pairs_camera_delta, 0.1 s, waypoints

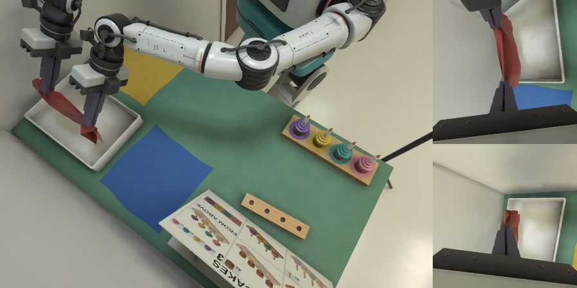R -468 -156 737, -47 68 56, 47 -34 82, 2. L -335 -62 702, -47 68 56, 47 -35 81, 2. Base. Camera 1590, 0 -37 -93

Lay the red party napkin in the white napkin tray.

R: position x=-25 y=+6 z=+3 rotation rx=-1.7 ry=-2.0 rz=+0.2 grip=+3 | L: position x=-25 y=+6 z=+3 rotation rx=-2.1 ry=-2.3 rz=+0.3 grip=+3 | base forward=+0 left=+0 turn_left=+0.0
